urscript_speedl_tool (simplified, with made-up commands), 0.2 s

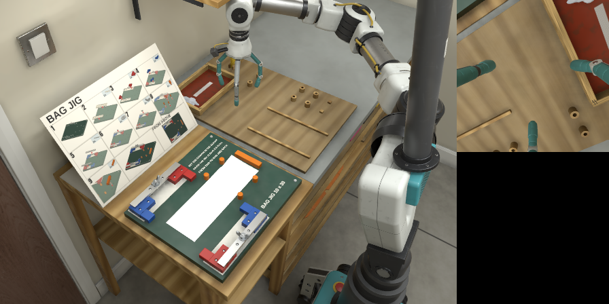R 25 916 1130, 0 100 0, 10 0 99, 120, tips 0 -66 199, 57 33 199, -58 33 200. Base. Camera 1004, -1 73 68, 100 1 0

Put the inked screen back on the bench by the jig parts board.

halt
